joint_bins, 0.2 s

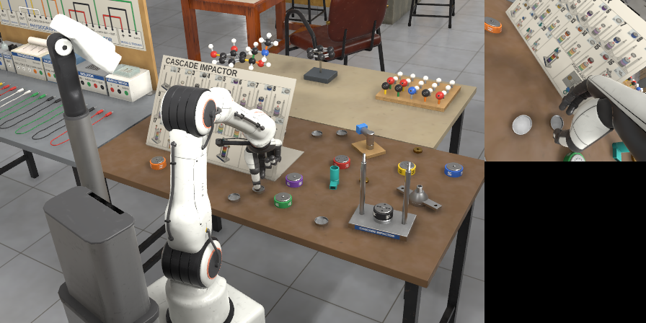R joints -20 6 122 29 24 -54, 545 250 51, -1 0 -100, 77 64 -1, 44, tips 22 34 176, 34 100 178, 9 99 178, -14 57 94, -30 55 85. Torso joints 374. Base. Camera -578 -875 1083, 59 62 -52, 69 -72 -7

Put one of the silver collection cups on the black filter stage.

128 128 128 129 128 127 84 128 128 128 128 128 128 128 128 128 128 128 128 128 128 128 128 128 128 128
